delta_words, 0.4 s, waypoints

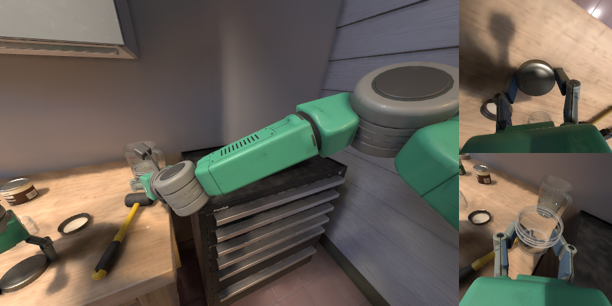R -228 253 359, -68 36 64, 69 0 73, 57. L -432 368 183, 0 100 0, -51 0 -86, 66. Base. Head 0 26. Camera 1258, 0 44 90, 100 0 0

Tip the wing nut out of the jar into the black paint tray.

R right 95 up 35 away 39 cw 5 close 10 L down 1 open 34 B500500500
